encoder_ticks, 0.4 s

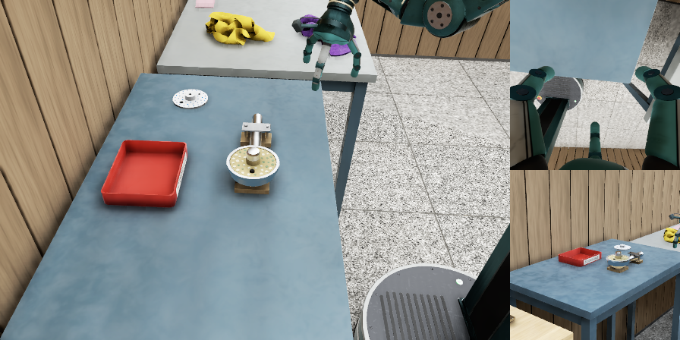R joints 48 35 65 39 -112 74, 449 -306 79, 5 -4 -100, -36 -93 2, 135, tips 0 -76 153, 66 38 153, -66 38 153. Torso joints 779. Base. Camera 567 715 606, 4 -76 -65, -100 -7 2
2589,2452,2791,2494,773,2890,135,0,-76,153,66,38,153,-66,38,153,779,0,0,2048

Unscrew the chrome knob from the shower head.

2522,2298,3165,2558,875,3182,109,0,-66,153,52,30,153,-52,30,153,779,0,0,2048
